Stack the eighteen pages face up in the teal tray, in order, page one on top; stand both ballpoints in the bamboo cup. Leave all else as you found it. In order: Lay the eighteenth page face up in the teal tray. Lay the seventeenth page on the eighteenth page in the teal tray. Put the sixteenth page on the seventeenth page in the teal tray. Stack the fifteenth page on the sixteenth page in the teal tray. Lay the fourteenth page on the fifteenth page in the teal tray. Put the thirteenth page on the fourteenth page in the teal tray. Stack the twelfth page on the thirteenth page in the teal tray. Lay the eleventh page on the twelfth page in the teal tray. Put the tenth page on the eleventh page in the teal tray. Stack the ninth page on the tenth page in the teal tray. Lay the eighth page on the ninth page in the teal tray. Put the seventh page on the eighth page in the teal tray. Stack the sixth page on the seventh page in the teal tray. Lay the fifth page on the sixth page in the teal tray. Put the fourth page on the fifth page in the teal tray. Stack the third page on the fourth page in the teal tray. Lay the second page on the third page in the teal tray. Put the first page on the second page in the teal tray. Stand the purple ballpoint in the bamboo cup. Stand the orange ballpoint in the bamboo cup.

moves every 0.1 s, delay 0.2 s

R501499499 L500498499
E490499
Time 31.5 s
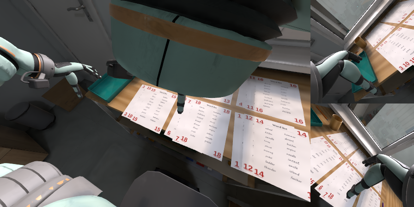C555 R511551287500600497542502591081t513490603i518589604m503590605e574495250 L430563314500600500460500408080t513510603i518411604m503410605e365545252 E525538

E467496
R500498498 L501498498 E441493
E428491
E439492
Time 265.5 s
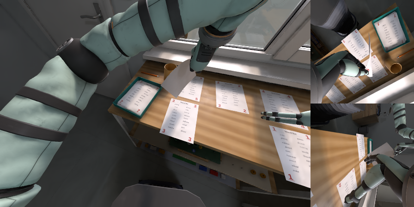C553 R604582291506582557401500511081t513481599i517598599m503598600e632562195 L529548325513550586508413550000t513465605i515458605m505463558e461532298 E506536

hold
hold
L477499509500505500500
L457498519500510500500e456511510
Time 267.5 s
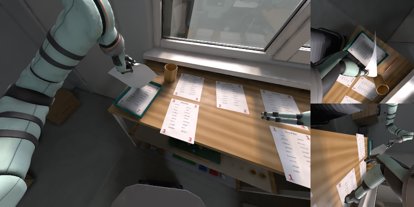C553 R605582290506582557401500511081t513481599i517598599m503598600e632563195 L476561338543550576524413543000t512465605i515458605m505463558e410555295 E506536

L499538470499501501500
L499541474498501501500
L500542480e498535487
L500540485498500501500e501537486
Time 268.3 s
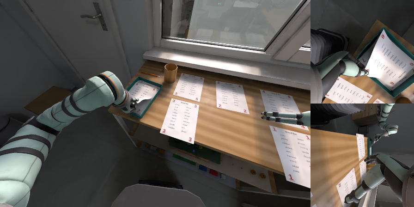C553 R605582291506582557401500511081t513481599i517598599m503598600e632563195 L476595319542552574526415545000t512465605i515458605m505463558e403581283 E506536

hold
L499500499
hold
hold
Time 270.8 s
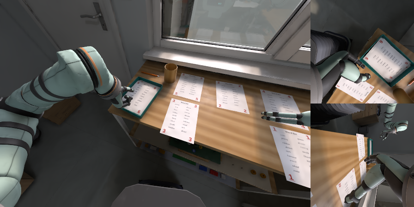C553 R605582290506582557401500511081t513481599i517598599m503598600e632562195 L474576314542554573527416546010t513477605i513444606m505463562e399562288 E506536

B501499495
hold
hold
hold
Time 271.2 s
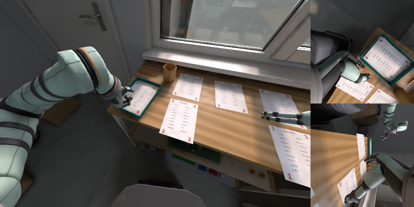C553 R605582290506582557401500511081t513481599i517598599m503598600e632562196 L474576314542553573527416546010t513477605i513444606m505463562e399562288 E506536

hold
hold
L499499499
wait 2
R483501514495502501500t499497498i500502498m500503498 L519505505499499501500t500504500i500497500
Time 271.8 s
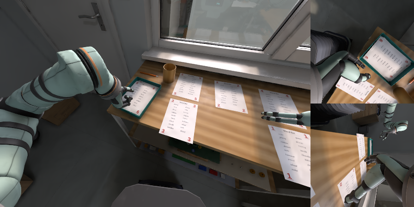C553 R605582290506582557401500511081t513481599i517598599m503598600e632562195 L474576314542553573527415546010t513477605i513444606m505463562e399562288 E506536

R468504529489503503500 L538510511497497501500t500505500i500496500
R468505532489503503500m500502499 L540511512497497501500
R472503527491504503500i500501500 L535510510497498501500t500502500e538507514
R475501522491504503500e497483540 L533508507498498501500e537509511
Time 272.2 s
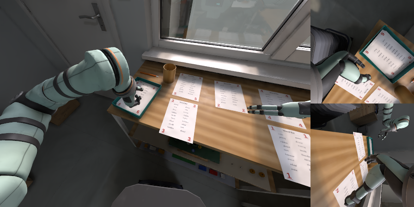C553 R596584299505588548401499513081t512479597i517599597m503601599e634555204 L485580317539556573526417550015t513480605i513442606m505463562e408562293 E506536

R473502524490504503500e496515547 L536509508498498501500e521506506
R468503530490504503500e492532555 L540511510497497501500e543508507
R464504534489504503500 L544511512497497502500e551514506
R462506536488505503500 L546514513497497501500
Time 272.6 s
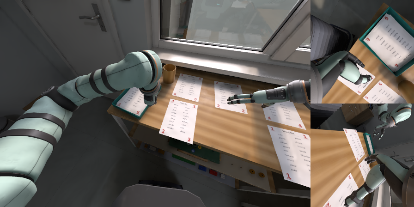C553 R585587310504594534402497520081t512478597i517600598m503601599e633549223 L500585322536560572526420554017t513481605i513440606m505463562e424564299 E506536

R460504536488504503500 L545512513497497501500
R460504534488504503500 L543512511497497501500
R461504534488505503500 L539515511498498500500
R462505535488505503500 L532519513499499500500
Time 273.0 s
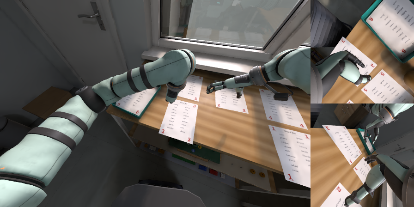C553 R568590324501599514404497526081t512478597i517600598m503601599e624558247 L520591327530565570526424560017t513481605i513440606m505463562e446566299 E506536

R462506535488505503500 L520522513499499500500
R463507533489504503500 L511522512
R468512527491504502500 L505516508
R474518521493503502500 L502509503
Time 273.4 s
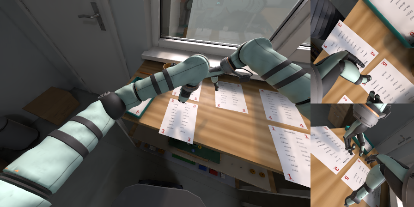C553 R552593340496600495406498534081t512478597i517600598m503601599e608561268 L532600334527568569525426563017t513481605i513440606m505463562e462569295 E506536

R482522513 L500503500
R489524505500501500500
R494518501500501500500
R496510500
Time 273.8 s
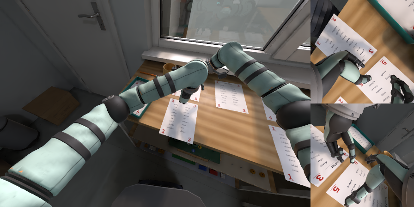C553 R543602348494599486407499537081t512478597i517600598m503601599e593563279 L534604335528567569525426562017t513481605i513440606m505463562e465571293 E506536

hold
R498500499
L499498499
hold
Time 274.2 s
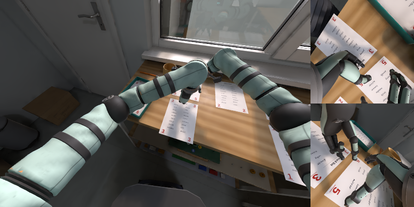C553 R542607348493599486407499537081t512478597i517600598m503601599e591566279 L534604335528567569525426562017t513481605i513440606m505463562e465571293 E506536

hold
R499506500
R500514500
R500513500
R499507499
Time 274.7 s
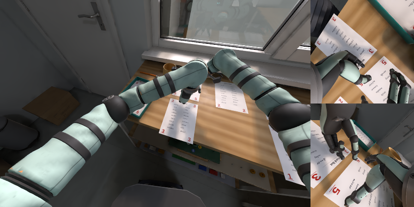C553 R542608349493599486407499537081t512478597i517600598m503601599e590567279 L534604336528567569525426562017t513481605i513440606m505463562e465571293 E506536

R499503498
Rt501502501i500498501m500498501
R498500499t501503501
Rt501506503i500496502m500496501
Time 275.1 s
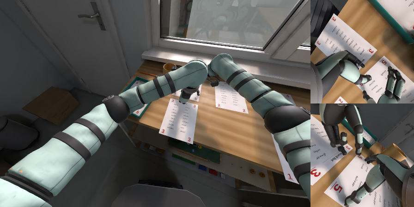C553 R542613349493599486407499537081t512478597i517600598m503602598e589569279 L534604336528567569525426562017t513481605i513440606m505463562e465571293 E506536

R497499499t500508503i500495502m500496501
R497499499t500508503i500495502
R497499499
R497499499i500498501m500498501
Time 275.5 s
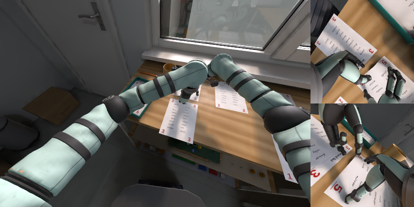C553 R541613349493599486407498537081t513482599i517596599m503600599e589569279 L534604336528567569525426562017t513481605i513440606m505463562e465572294 E506536

Rt500504502i500498501m500498501
Rt499504502m500498502
Rt499504502i500498501m500498502
Rt499505502i500498501m500497502
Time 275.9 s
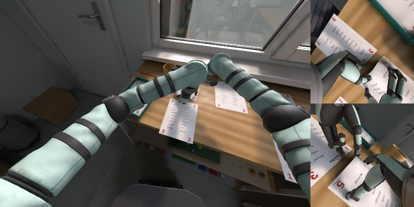C553 R541612349493599486407499537081t514486600i517593601m503597599e588569280 L534604336528567569525426562017t513481605i513440606m505463562e465572294 E506536

L499499500
Rt499503501m500497502 L501502508
L504505516
Rt500501500i500501500 L506504516
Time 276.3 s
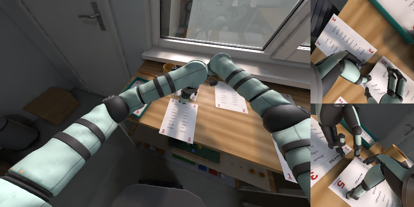C553 R541612350493599486407499537081t513488601i517591602m503597601e588569280 L534604336528567569525426562017t513481605i513440606m505463562e465572294 E506536

L505500514t500497500i500504500
Rt499500500 L503499511501500500500t500494500i500506500
Rt499499500 L502499507i500507500
Ri501501500 L501499503t500495500i500507500
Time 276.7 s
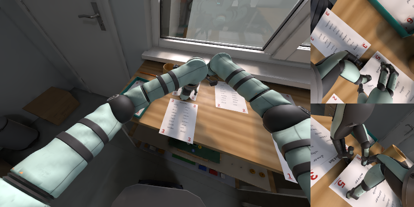C553 R541612350493599486407499537081t513488602i517591602m503597601e588569280 L536606343528567569525426563016t513481605i513441606m505463562e470569292 E506536

R500500498t499499499 L500499499t500496500i501507500
R500493498t500498499i500502500m500499501 L498499498t500496500i501507500
R501482498t500495498i500504498m500501499 L498499498t500496500i501507500
R506468496t500494497i500505497m500503498 L498498497502500499500t500495500i501507499
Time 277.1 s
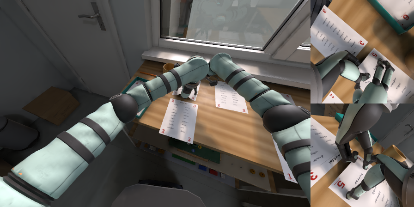C553 R541612349493599486407499537081t513487601i518592602m503596601e588569280 L538607345528567569525426562006t513475605i513449606m505463562e472568292 E506536

R512460492501500499500t500495498 L498498496503500499500t500495500i501507498
R517461487503500499500e521481492 L498498496504500498500t500495500i501507498
R520467483505500498500 L498498497504500498500t500495500
R524475477508500496500 L498497497504499497500t500494500
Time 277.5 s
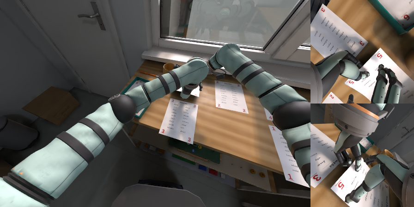C553 R544600348494599487407499537081t513482599i518597600m503598600e593564278 L537607344528565571524424560000t513470605i514457605m505463562e471569292 E506536

R528483471511500495500 L498497497504498495500t500492499
R530486468513500495500 L498496498504497494500t500493498
R531488467514499494500 L497496497504497494500t500491497i501507498m500500498
R531489467514499494500 L497494497503497494500m500500497
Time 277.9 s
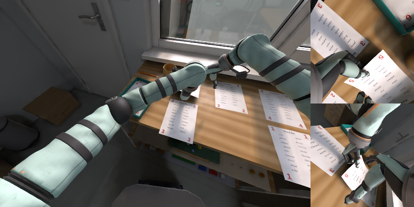C553 R555590339499600500407500538081t513481599i518598599m503598600e609559268 L537607344530559575519419555000t513469606i514457606m505463562e467572293 E506536

R530489467514500494500 L498491499501496492500
R529489469513500494500 L499490499500495491500m500500497
R526491473512500495500 L499490499500495492500e496506500
R517494481508500497500 L498493500500497495500
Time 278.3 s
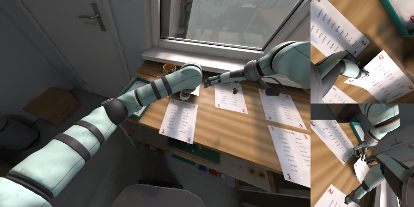C553 R569585326508597522407500537081t513480599i518598599m503598600e624555248 L536604344531552579508415553000t513469606i514457606m505463560e462575293 E506536

R508496489504499498500
R503497496
hold
hold
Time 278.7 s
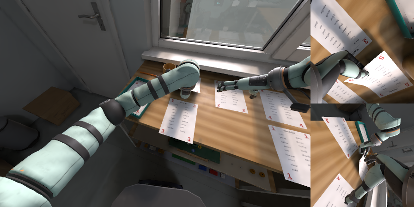C553 R577582318514593535407500537081t513480599i518598599m503598600e630549234 L536601344532550581499415553000t513469606i514457606m505463558e460576294 E506536

hold
L500479499
L500459500
L500452501
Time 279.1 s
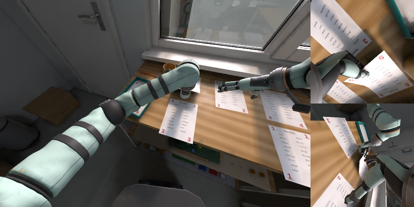C553 R577582317514593535407500536081t513480599i518598599m503598600e630548233 L536602344532550581499415553000t513469606i514457606m505463558e460576293 E506536

L500450501
L500448501
L500446501
L499445501500501500500
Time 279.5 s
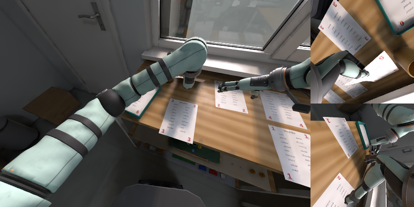C553 R577582317514593535407500536081t513480599i518598599m503598600e630548233 L537582345532550580499415553000t513469606i514457606m505463558e463565296 E506536

L498445501501502500500
L494446501502504503500
L490447500503507505500
L485449499504510507500
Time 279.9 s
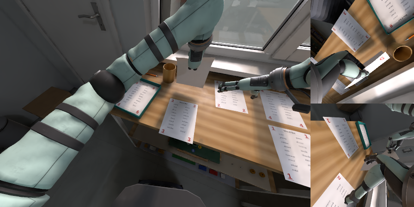C553 R577582317514593535407500536081t513480599i518598599m503598600e630548233 L537559346533550580500415553000t513469606i514457606m505463558e466549298 E506536

L479451499505512509500
L473458500505511509500
L466467500504508507500
R499498499 L457478500502505504500e466487506
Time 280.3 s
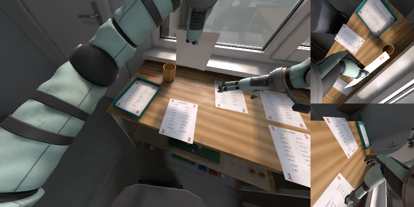C553 R577582317514593535407500536081t513480599i518598599m503598600e630548233 L531537346539550578517413547000t513469606i514457606m505463558e465533297 E506536

L450488501501502502500e456493507
L446493501e452496505
L446496501e450498501
L449502501
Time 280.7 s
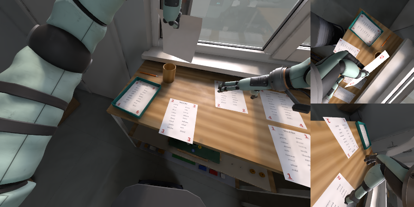C553 R577582317513593535407500536081t513480599i518598599m503598600e630549233 L514527347542549576527413541000t513469606i514457606m505463558e450526299 E506536

L453509500
L460520500
L468529501
L475531501
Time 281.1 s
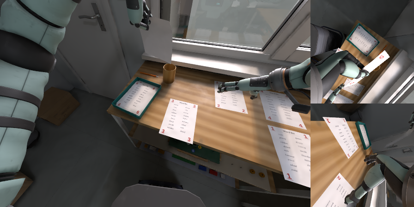C553 R578582318513593535407500536081t513480599i518598599m503598600e631549234 L492528348542549576527413541000t513469606i514457606m505463558e429528299 E506536

L481530500
L485528498499500500500
L488527497498499498500
L490527496498497496500e491529497
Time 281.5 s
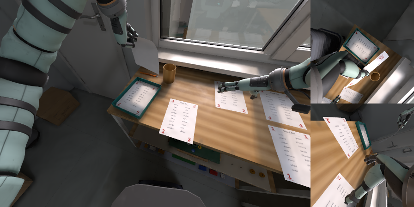C553 R578582318514593535407500536081t513480599i518598599m503598600e631549233 L480542348542549576527413541000t513469606i514457606m505463558e417539297 E506536

L492530494497496495500e492532496
L492532491496496494500
L491533487495495493500
L488535481495495492500
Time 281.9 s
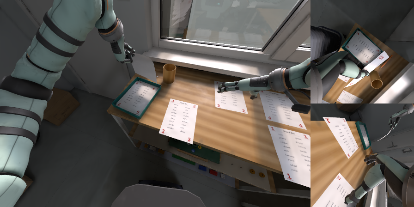C553 R578582318514593535407500536081t513480599i518598599m503598600e631549234 L476555347542550576521413545000t513469606i514457606m505463558e411551296 E506536

L486536477496496493500
L485538476497497496500
L486540477497498499500e484534479
L487540480
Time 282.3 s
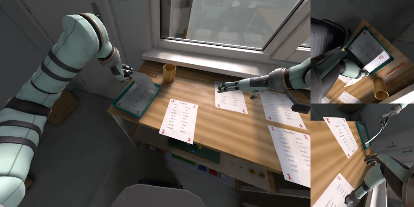C553 R578582318514593535407500536081t513480599i518598599m503598600e631549233 L471571339542550576508415552000t513469606i514457606m505463558e402565289 E506536

L490539484498500500500
L492536487
L494531489499500501500
L496520492e501517489
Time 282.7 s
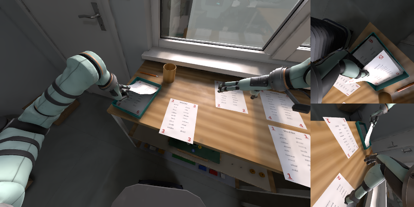C553 R578582318514593535407500536081t513480599i518598599m503598600e631549233 L466589330541551575506416554000t513469606i514457606m505463558e396579279 E506536

L498510495
L499504498
hold
hold
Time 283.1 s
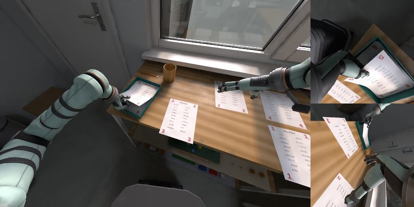C553 R578582318514593535407500536081t513480599i518598599m503598600e631549234 L464600327541552575506417555000t513469606i514457606m505463558e394586273 E506536

hold
L499496500499500500500t500493498i501505498
L499495501t500499499i500498500m500500502
L500495502t500506499i499491500m500500504
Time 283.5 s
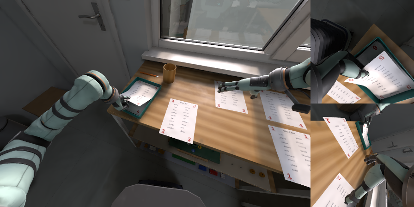C553 R578582318514593535407500536081t513480599i518598599m503598600e631549234 L464600327541553575506417555000t513469606i514457606m505463558e394587273 E506536

L500495500t500509499i499489500m500500504
L496495493i499489500
L491495485i499494500
L489495482
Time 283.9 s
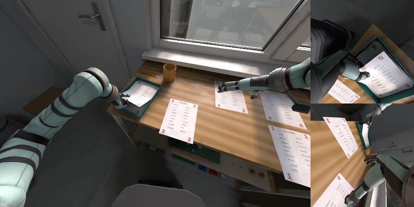C553 R578582318514593535407500536081t513480599i518598599m503598600e631549234 L464598328541553574506417556005t513474605i513449605m505463562e394585274 E506536

L490494483
L494487489
L497478495e497484507
L499471498e499479511
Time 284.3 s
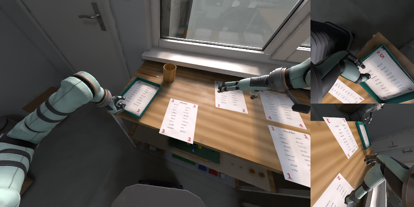C553 R578582318514593535407500536081t513480599i518598599m503598600e631549234 L460596321541553574506417556010t513477604i513445605m505463562e389582270 E506536

L500468499e499475512
L500467499e499475511
L499470499e500477510
L499479499e501485507
